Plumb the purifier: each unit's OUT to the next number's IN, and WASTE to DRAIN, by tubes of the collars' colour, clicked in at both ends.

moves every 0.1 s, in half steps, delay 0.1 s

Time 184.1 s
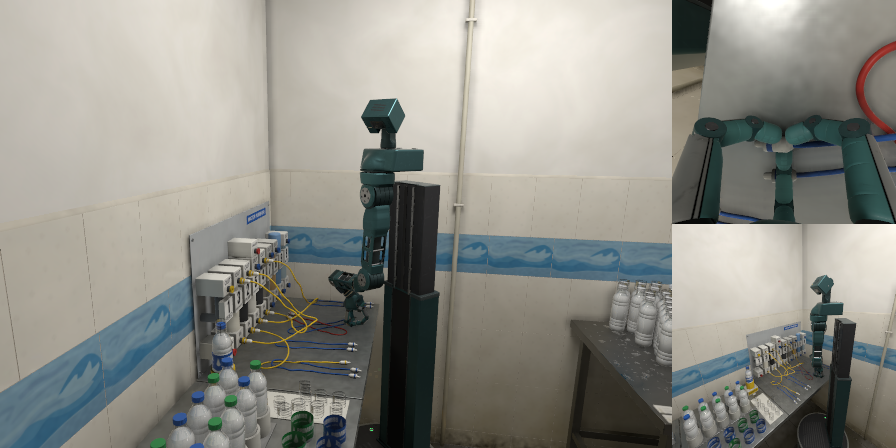C512 R525720710508600504404507526011t500488634i509505633m484509637e536645659

R496478511510492500500
R490450520520484500500
R484420528529476498500
R482402532535472496500t500509494i486492490m522487484
R482392532539470495500t500511492i484491488m524486482
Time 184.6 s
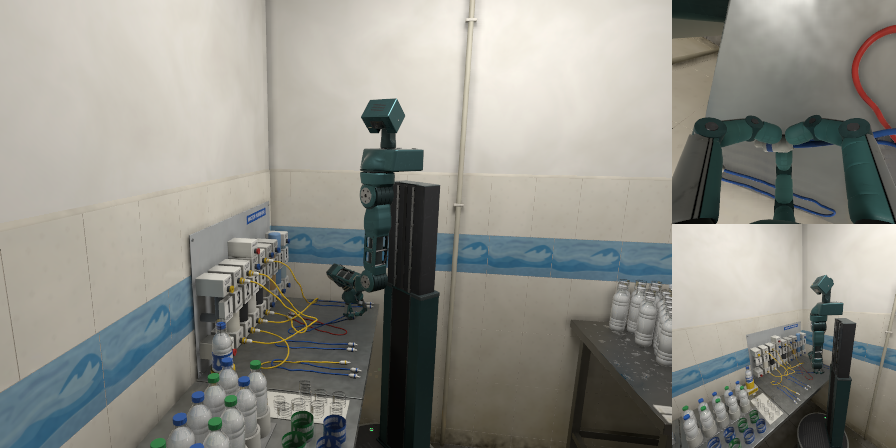C512 R522705716508597523401506513011t500488634i509505633m484509637e540645653

R481390530539470492500t500513491i482490486m526485479
R479388529540472489500t500514490i481489484m527485477
R480388526539474488500
R480386523539476488500
R481386518537478489500
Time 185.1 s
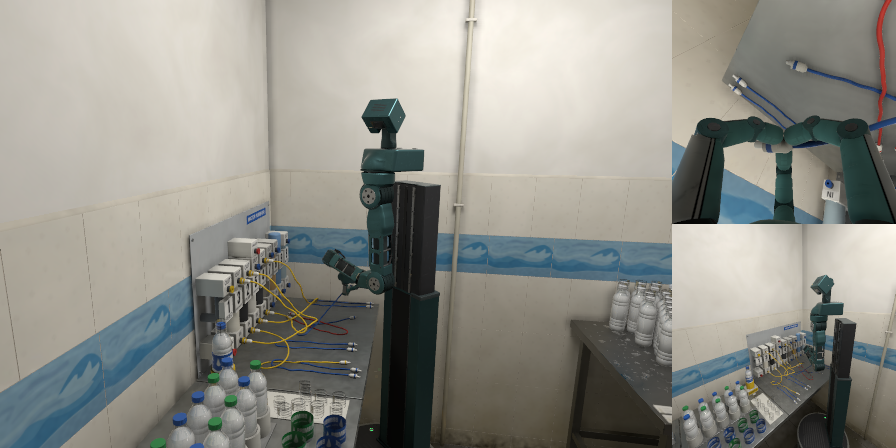C512 R517676723507582556401514492009t500491634i508505633m483510638e546645650

R481386512536480487500
R481386508536482487500
R481386505534486488500
R481386502533488490500
R480384498534492491500
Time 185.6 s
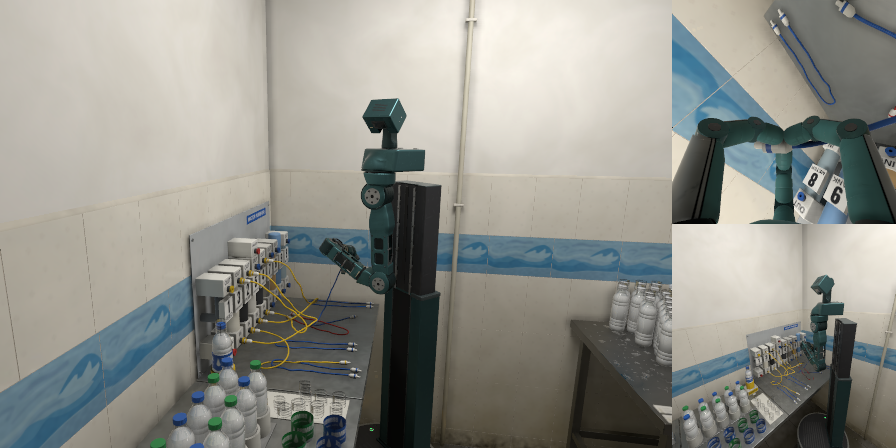C512 R512645724505561579405528484009t500491634i508505633m483510638e546645652

R478386494534494491500
R475386491534496491500
R474386490533498494500
R474388490532502495500
R476388489532504495500
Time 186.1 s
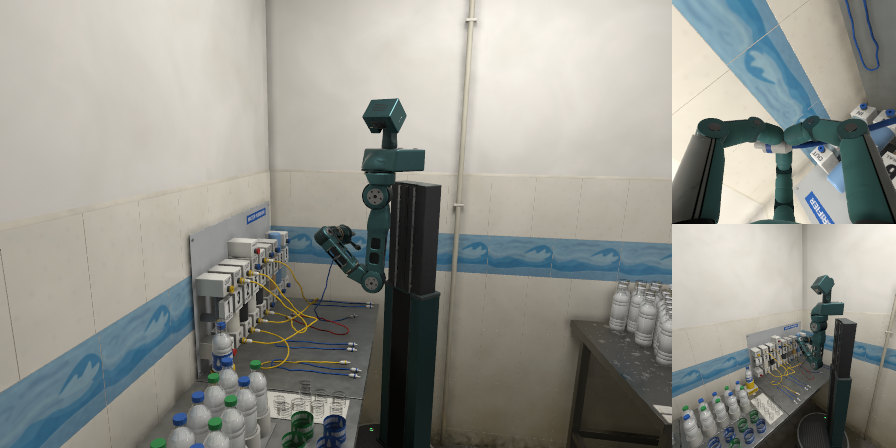C512 R507615722506536593408538491009t500491634i508505633m483510638e535645656

R477386490532504495500
R479384493530504497500
R483386501528506496500
R487384505529506495500
R491384512529504495500
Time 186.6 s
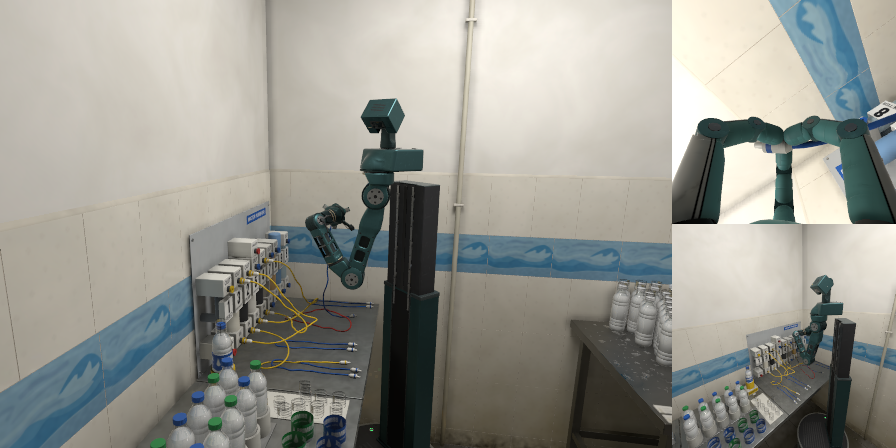C512 R501585720511511599410543506009t500491634i508505633m483510638e514641659

R494384515528504493500
R492384516528504493500
R491384517529504492500
R491386517529502492500
R492384516527502492500
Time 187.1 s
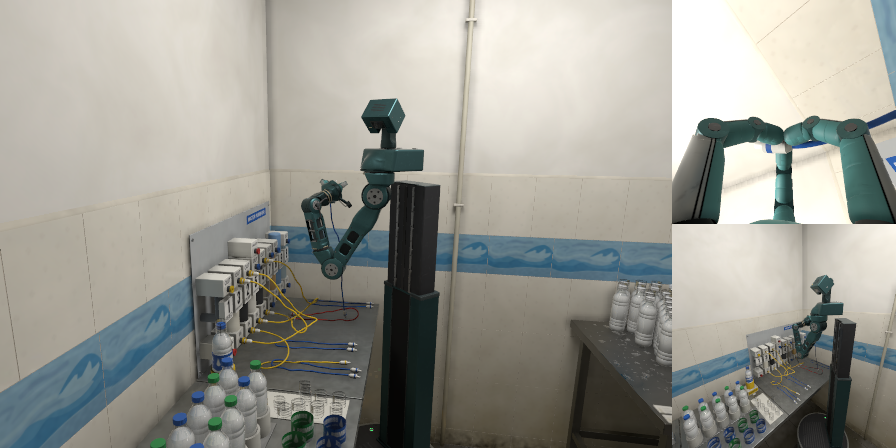C512 R499554723515487598413545519009t500491634i508505633m483510638e496632666

R496384514525502493500
R497382510526502495500
R499384506528502493500
R498384504528502493500
R498384504525502493500
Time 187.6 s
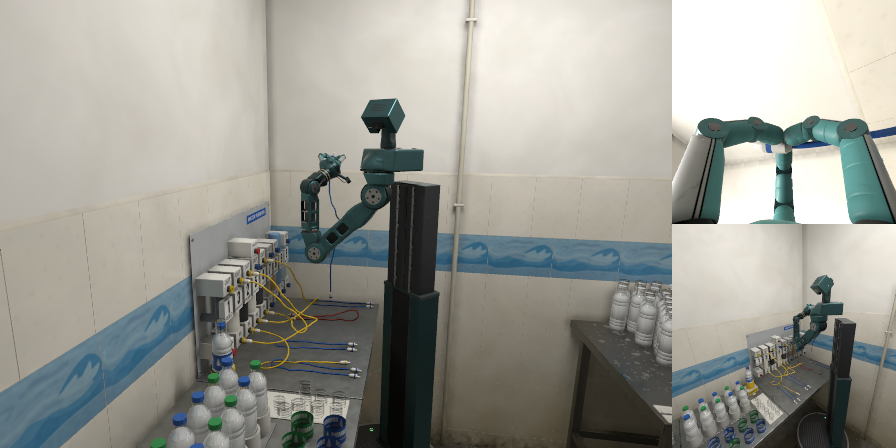C512 R498523725516464592417545532009t500491634i508505633m483510638e480618676

R501388504525502493500
R502408503522502496500
R502436503515502496500
R502468503509500498500
hold
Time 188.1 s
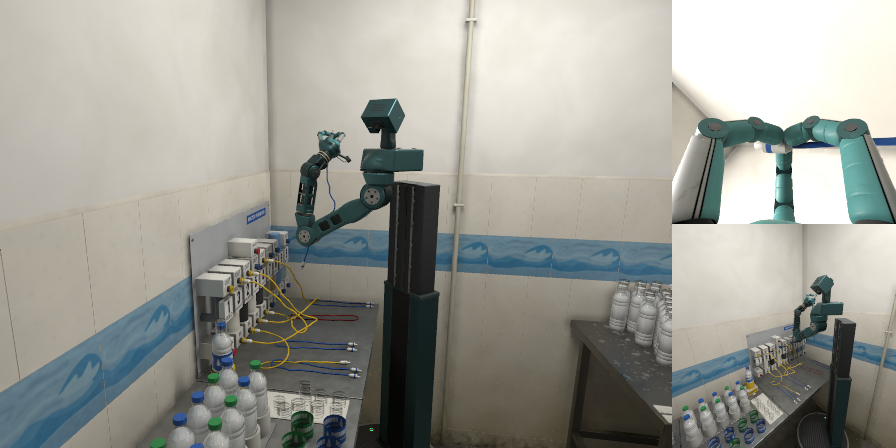C512 R497502725515450585419543540009t500491634i508505633m483510638e473605684

hold
hold
hold
hold
hold
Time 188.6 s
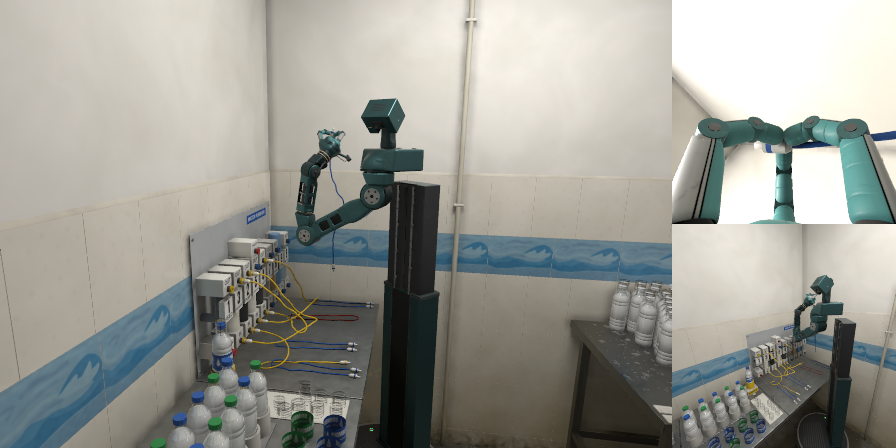C512 R497502725515450585419543540009t500491634i508505633m483510638e473605684

hold
hold
hold
hold
R504500505
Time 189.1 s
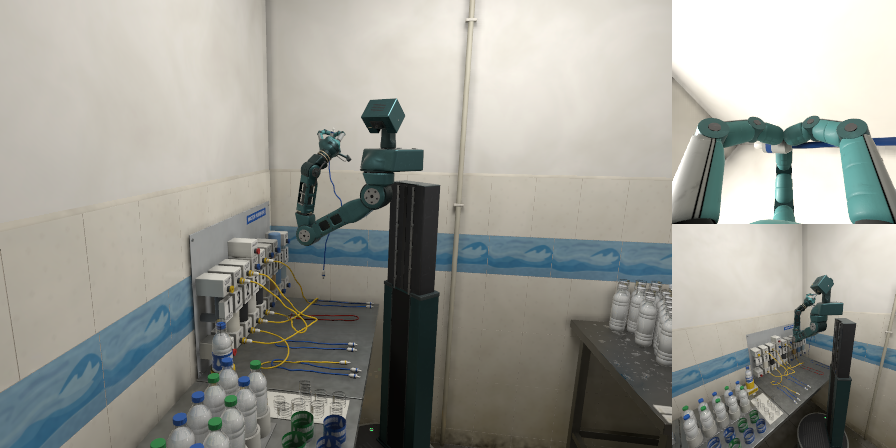C512 R497502725515450585419543540009t500491634i508505633m483510638e473605684

hold
hold
hold
hold
hold
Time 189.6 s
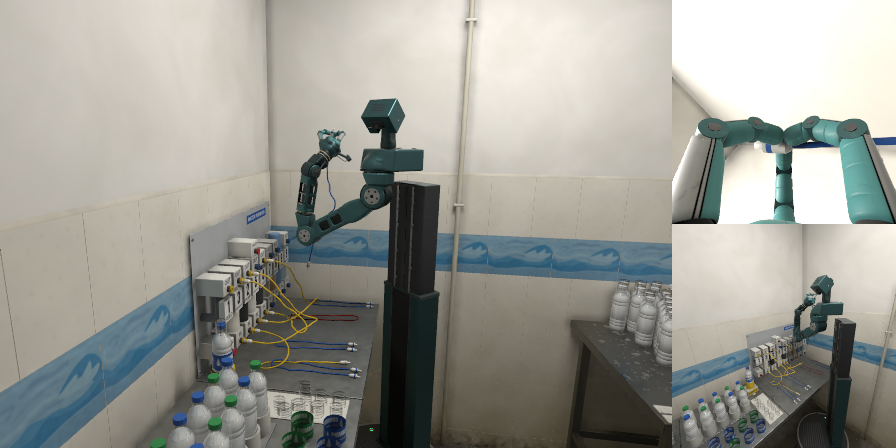C512 R497502725515450585419543540009t500491634i508505633m483510638e473605684

hold
hold
hold
hold
hold
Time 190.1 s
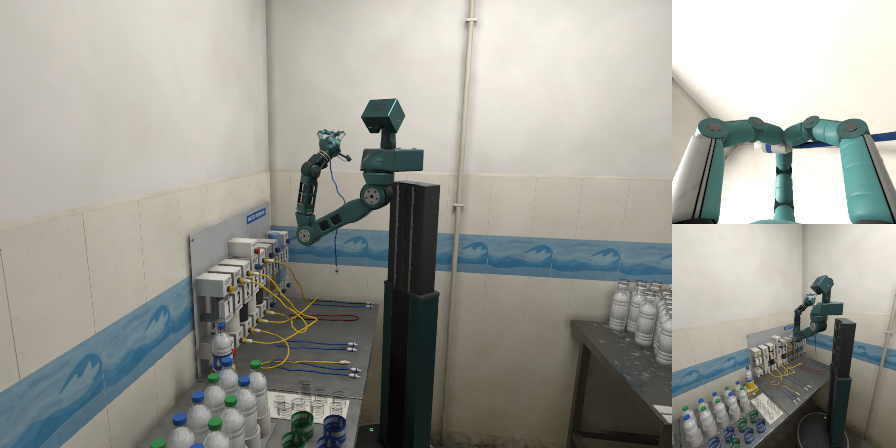C512 R497502725515450585419543540009t500491634i508505633m483510638e473605684

hold
hold
hold
hold
hold
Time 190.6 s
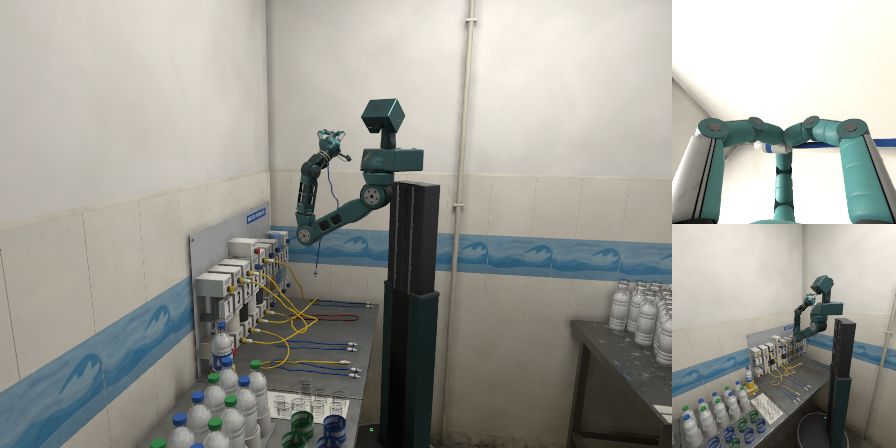C512 R497502725515450585419543540009t500491634i508505633m483510638e473605684

hold
hold
hold
hold
hold
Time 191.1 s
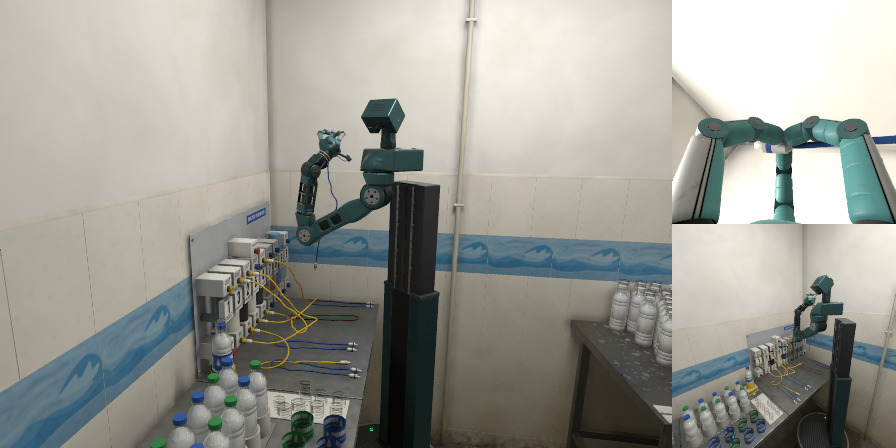C512 R497502725515450585419543540009t500491634i508505633m483510638e473605684

E494501
E472504
E440509
E405514
E378518
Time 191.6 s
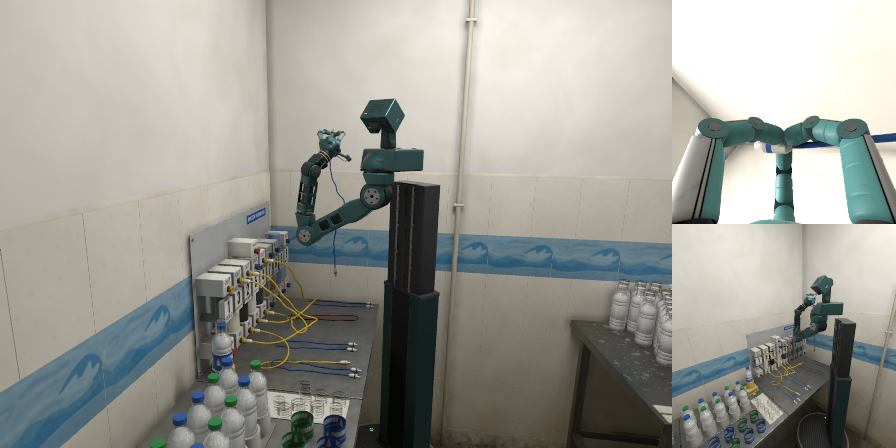C512 R497502725515450585419543540009t500491634i508505633m483510638e473605684

E364519
E367519
E386516
E420512
hold
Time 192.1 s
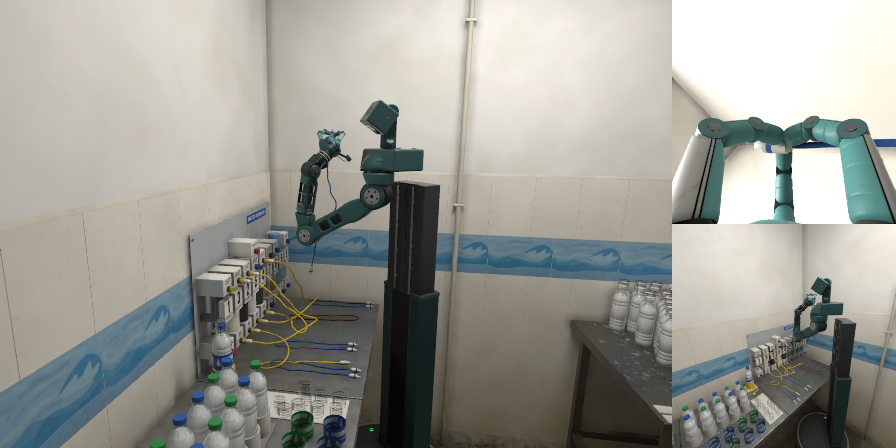C512 R497502725515450585419543540009t500491634i508505633m483510638e473605684

hold
hold
hold
hold
hold
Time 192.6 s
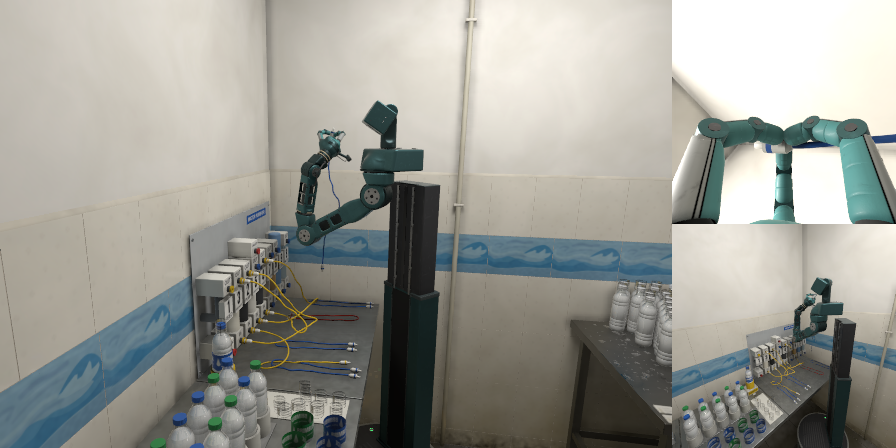C512 R497502725515450585419543540009t500491634i508505633m483510638e473605684

hold
hold
hold
hold
hold
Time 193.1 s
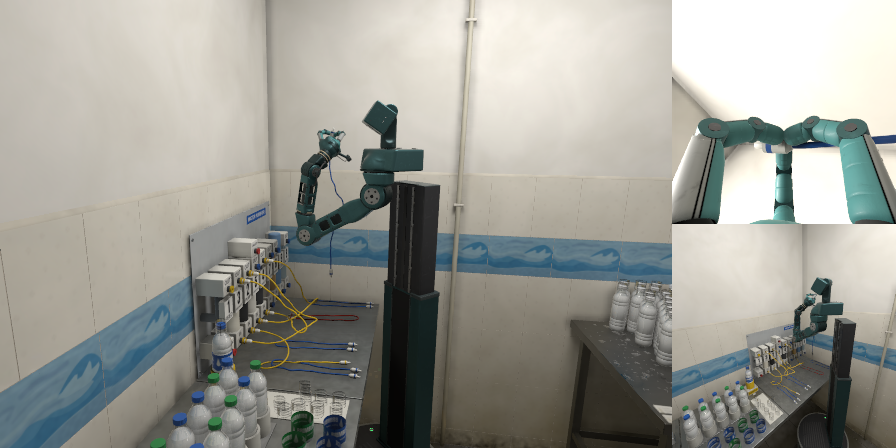C512 R497502725515450585419543540009t500491634i508505633m483510638e473605684

hold
hold
hold
hold
Rm528484476
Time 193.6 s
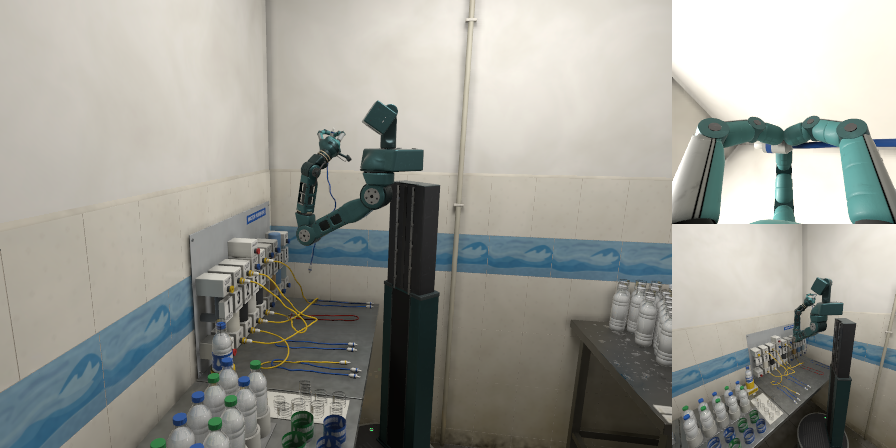C512 R497502725515450585419543540009t500491634i508505633m483510638e473605684

hold
hold
hold
hold
hold
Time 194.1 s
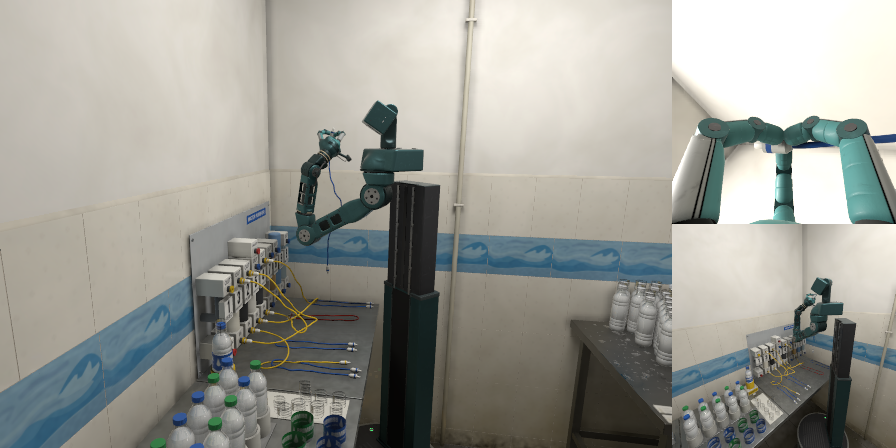C512 R497502725515450585419543540009t500491634i508505633m483510638e473605684

hold
hold
hold
hold
hold
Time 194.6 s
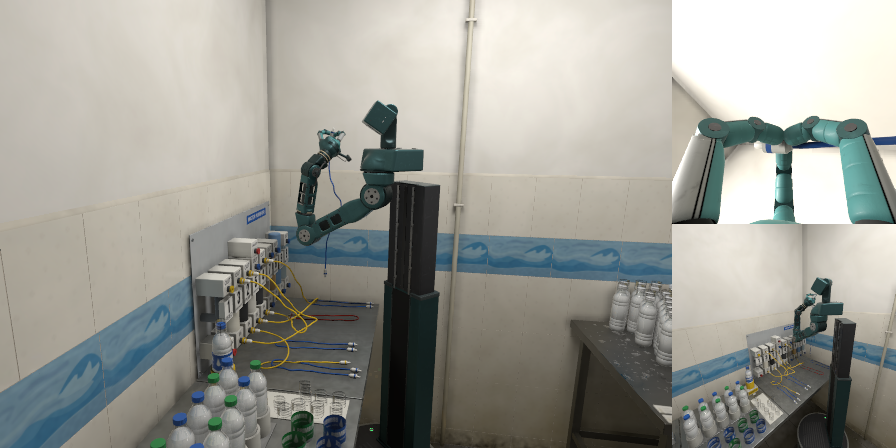C512 R497502725515450585419543540009t500491634i508505633m483510638e473605684

hold
hold
hold
hold
hold
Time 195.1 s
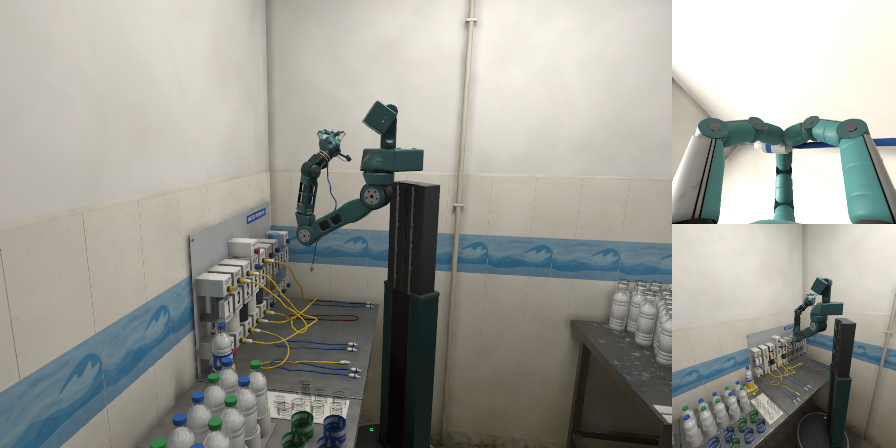C512 R497502725515450585419543540009t500491634i508505633m483510638e473605684

hold
hold
hold
hold
hold
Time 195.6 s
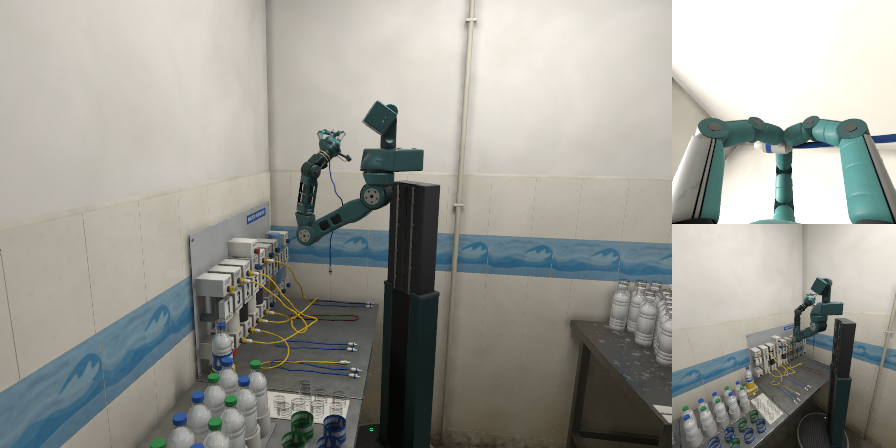C512 R497502725515450585419543540009t500491634i508505633m483510638e473605684

hold
hold
hold
hold
hold
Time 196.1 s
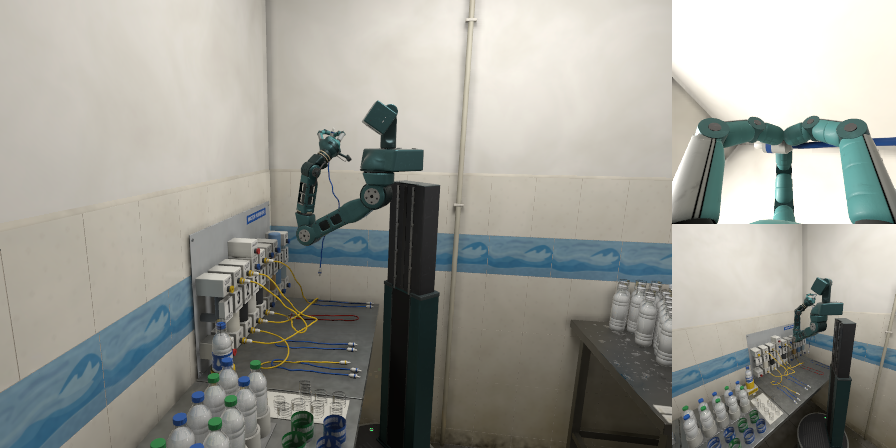C512 R497502725515450585419543540009t500491634i508505633m483510638e473605684

hold
hold
hold
hold
hold
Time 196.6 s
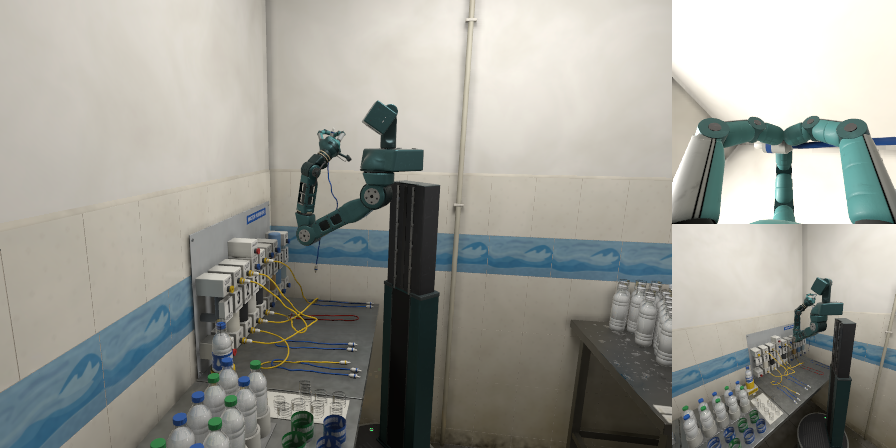C512 R497502725515450585419543540009t500491634i508505633m483510638e473605684

hold
hold
hold
hold
hold
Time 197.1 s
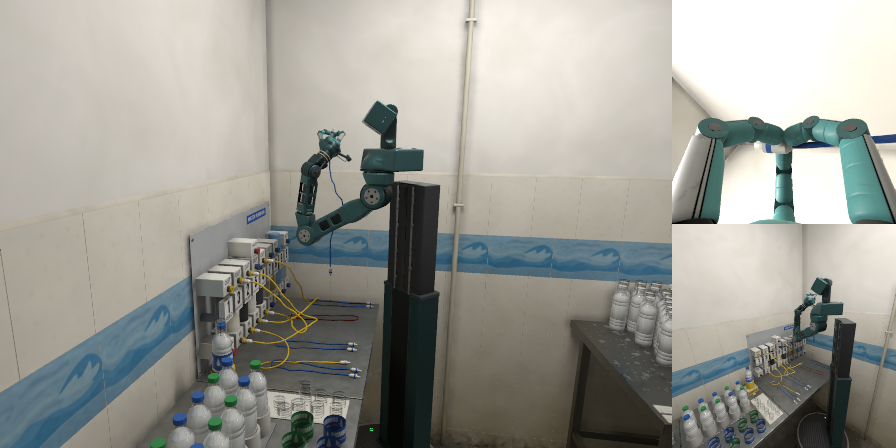C512 R497502725515450585419543540009t500491634i508505633m483510638e473605684

hold
hold
hold
hold
hold
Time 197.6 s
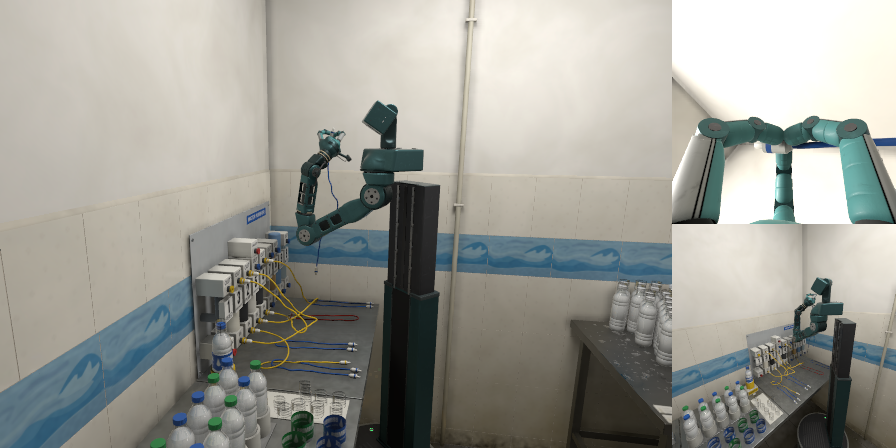C512 R497502725515450585419543540009t500491634i508505633m483510638e473605684

hold
hold
hold
hold
hold
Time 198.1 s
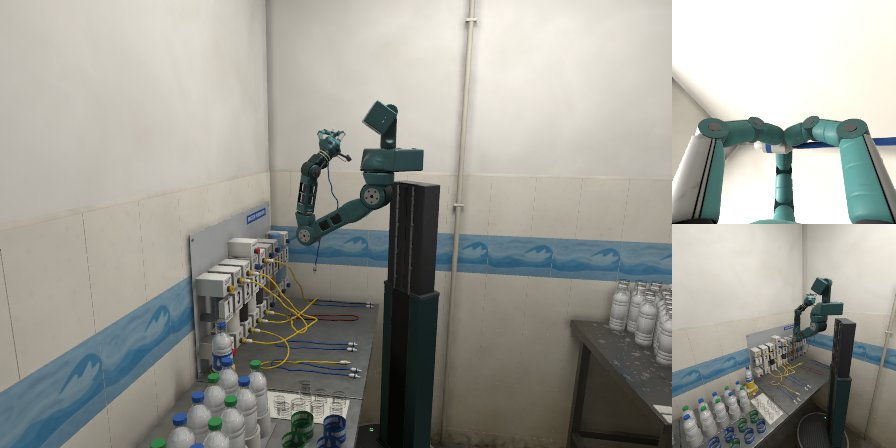C512 R497502725515450585419543540009t500491634i508505633m483510638e473605684

hold
hold
hold
hold
hold
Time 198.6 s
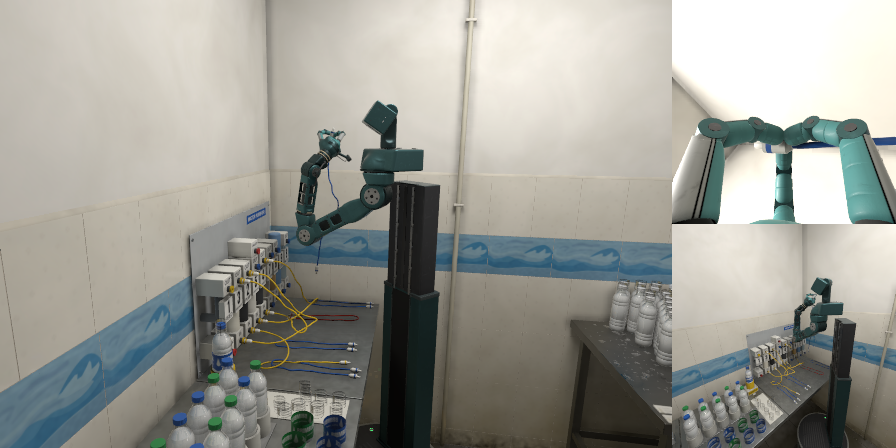C512 R497502725515450585419543540009t500491634i508505633m483510638e473605684

hold
hold
hold
hold
hold
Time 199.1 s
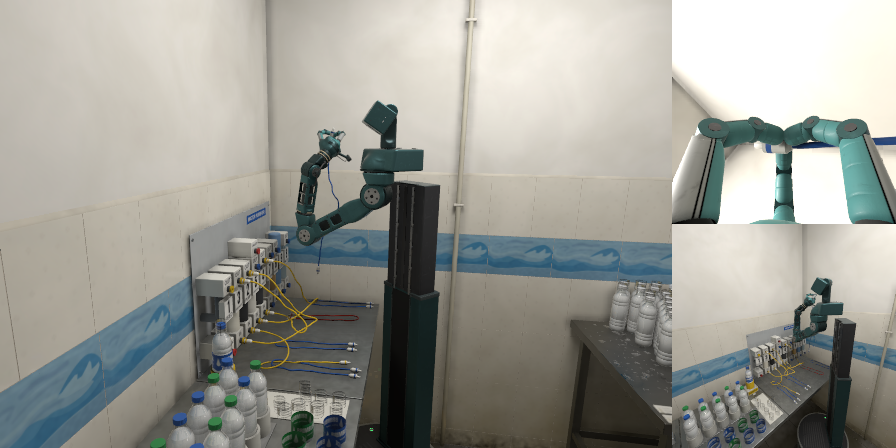C512 R497502725515450585419543540009t500491634i508505633m483510638e473605684

hold
hold
hold
hold
hold
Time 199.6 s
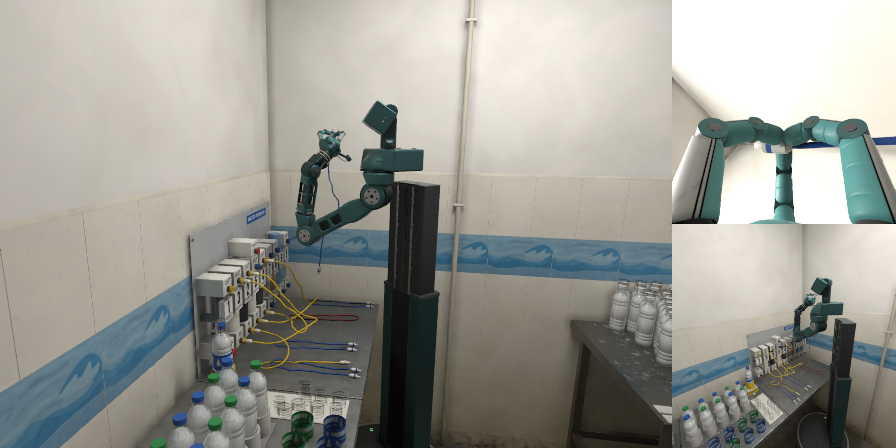C512 R497502725515450585419543540009t500491634i508505633m483510638e473605684

hold
hold
hold
hold
hold
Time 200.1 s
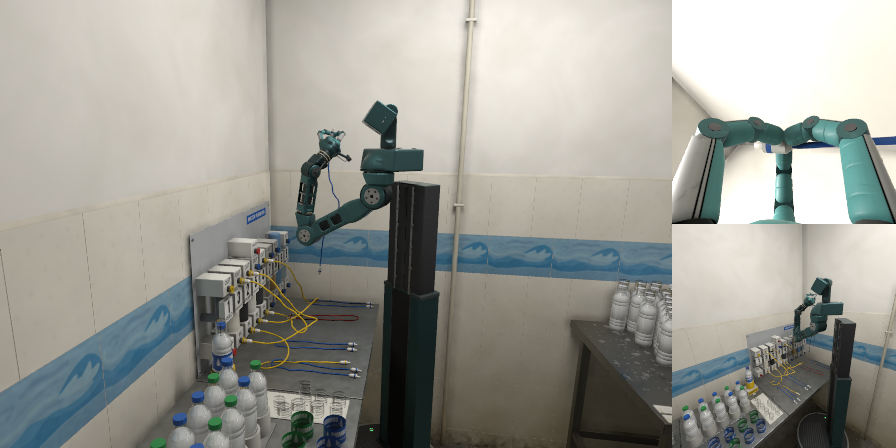C512 R497502725515450585419543540009t500491634i508505633m483510638e473605684

hold
hold
hold
hold
hold
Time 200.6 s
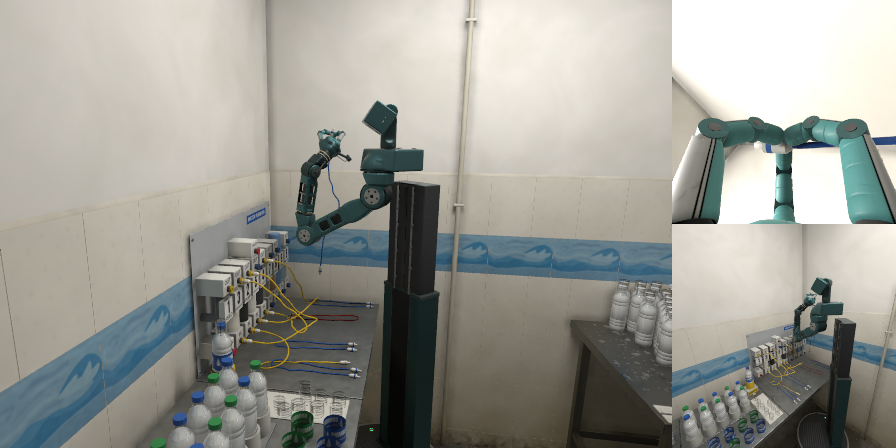C512 R497502725515450585419543540009t500491634i508505633m483510638e473605684

hold
hold
hold
hold
hold
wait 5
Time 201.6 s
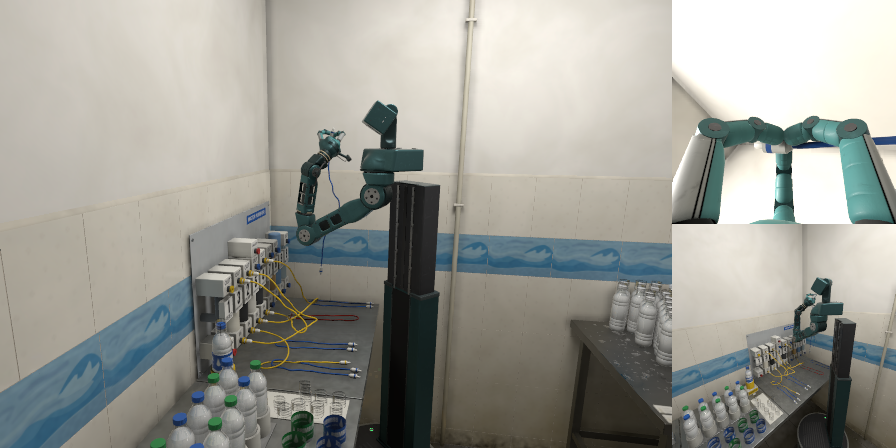C512 R497502725515450585419543540009t500491634i508505633m483510638e473605684

hold
hold
hold
hold
hold
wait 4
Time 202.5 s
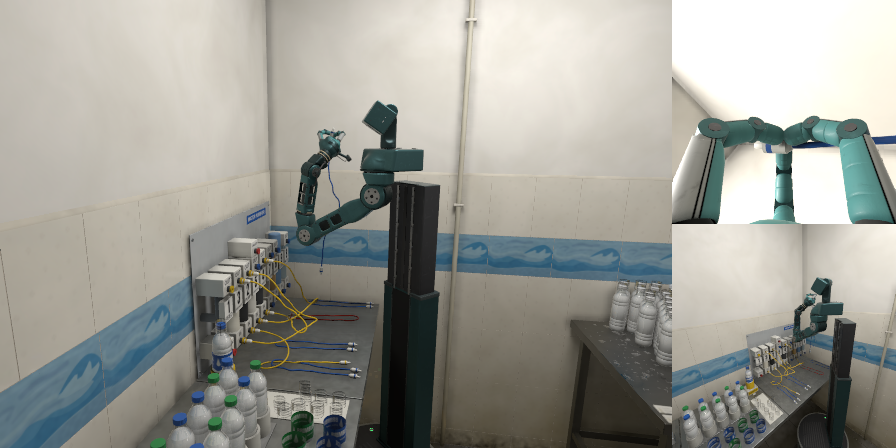C512 R497502725515450585419543540009t500491634i508505633m483510638e473605684

hold
hold
hold
hold
hold
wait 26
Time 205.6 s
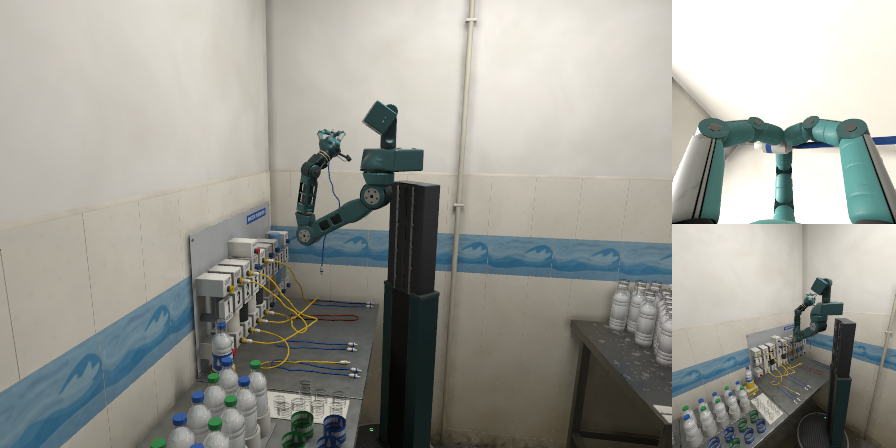C512 R497502725515450585419543540009t500491633i508504633m483510638e473605684

hold
hold
hold
hold
hold
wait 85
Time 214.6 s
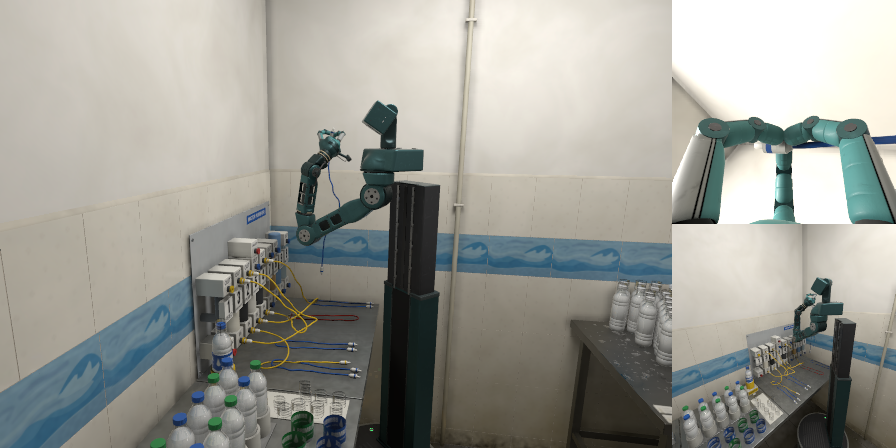C512 R497502725515450585419543540009t500491634i508505633m483510638e473605684

hold
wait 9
R496502498500498500500
R490502494500494500500
R482500488500492500500
R478500484500490500500
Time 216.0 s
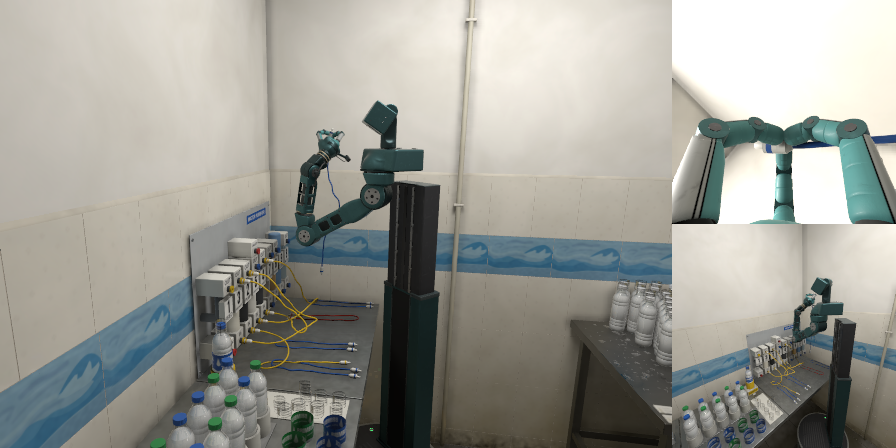C512 R495502724512450585418543537009t500491634i508505633m483510638e472605682

R474500482500488500500
R474500482500486500500
R476500482500488500500
R478500484500488500500
R482500486500490500500
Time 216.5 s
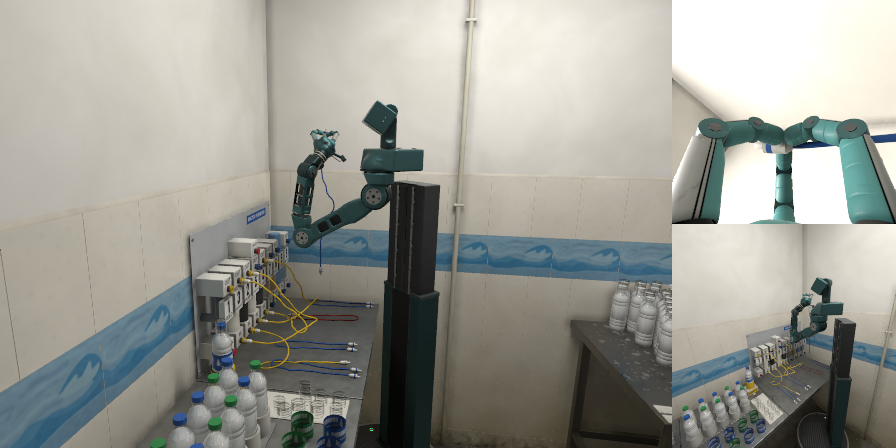C512 R488502718503449586414543528009t500491634i508505633m483510638e470605675

R488500490
R496500496500496500500
hold
hold
hold
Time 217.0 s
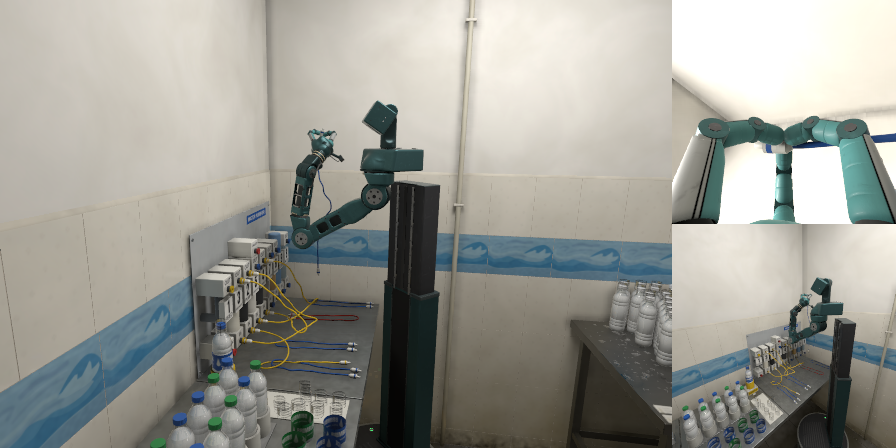C512 R486502717500449586413543525009t500491634i508505633m483510638e469605672

hold
hold
hold
B498500496
B490500485
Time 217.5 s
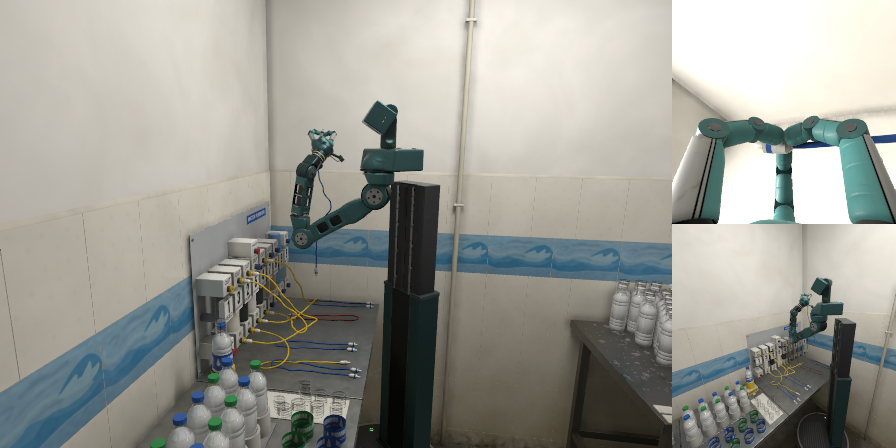C512 R486502717500449586413543525009t500491633i508504633m483510638e469605673

B478501468
R512500512 B466501451
R520500518498502502500 B457502438
B452503431
B451503429
